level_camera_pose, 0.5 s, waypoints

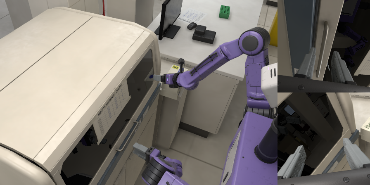R 168 895 1043, -48 52 70, 87 24 42, 80. L 40 1094 728, -81 10 57, -8 -99 6, 35. Camera 1132, 3 70 72, 100 -5 0
R542724511452552570587524542080 L510773432419510557492401506035

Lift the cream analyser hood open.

R540741504432542559571520567080 L498775440419510558492401506035
